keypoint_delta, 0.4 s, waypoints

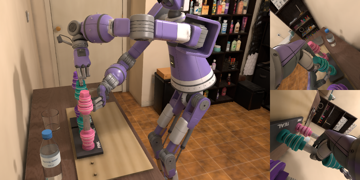R -214 519 919, -82 15 -55, 56 0 -83, 26, tips 15 25 125, 21 65 126, 4 66 125, -12 67 121. L -220 391 915, 0 100 0, -32 0 95, 15, tips 15 -25 124, 15 -67 125, 7 -44 69, -10 -40 61. Base. Camera 677, 1 42 91, 100 -3 0

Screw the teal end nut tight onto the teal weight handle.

R500500502503500494498500502t500503500i500498500m500500500 L500499500506501488494501513t505460483i507537482m500500496r500499496 B500500500
